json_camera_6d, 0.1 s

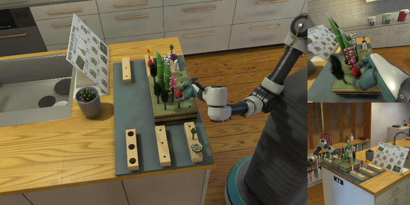R 116 -30 1218, -64 42 64, 15 -75 64, 17, tips 15 24 124, 16 68 125, 7 45 63, -10 42 56, -22 41 51. Base. Camera 1054, -6 -67 -74
{"arm": {"position": [0.116, -0.030, 1.218], "rotation": [-0.751, -0.509, -0.420, 0.150, -0.751, 0.643], "gripper": 0.017, "thumb": [0.015, 0.024, 0.124], "index": [0.016, 0.068, 0.125], "middle": [0.007, 0.045, 0.063], "ring": [-0.010, 0.042, 0.056], "little": [-0.022, 0.041, 0.051]}, "base": [0.000, 0.000, 0.000]}

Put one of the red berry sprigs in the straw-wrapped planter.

{"arm": {"position": [0.118, -0.019, 1.230], "rotation": [-0.750, -0.511, -0.420, 0.149, -0.750, 0.645], "gripper": 0.002, "thumb": [0.016, 0.033, 0.122], "index": [0.017, 0.059, 0.123], "middle": [0.007, 0.045, 0.063], "ring": [-0.011, 0.042, 0.056], "little": [-0.021, 0.041, 0.052]}, "base": [0.000, 0.000, 0.000]}
